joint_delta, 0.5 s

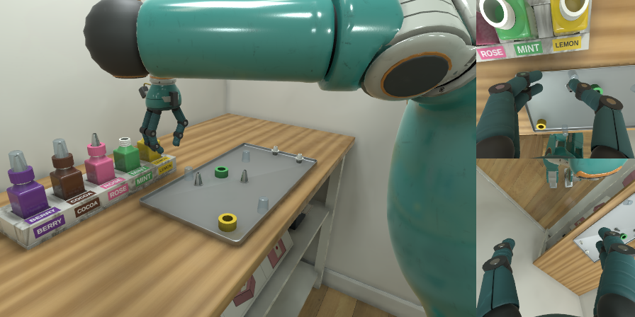R joints 111 53 -47 120 122 -108 12, 293 -83 1162, 0 0 -100, 0 100 0, 126, tips 0 -75 146, 12 74 147, -12 74 147. L joints 54 84 -41 89 -92 88 -39, 462 474 913, 1 1 -100, 54 -84 0, 41, tips 0 29 145, 12 -28 147, -12 -28 147. Torso joints 466. Base. Camera -246 528 1170, 87 -30 -39, -31 -95 3

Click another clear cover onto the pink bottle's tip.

L495441477530450480764499t500500500i500500500m500500500
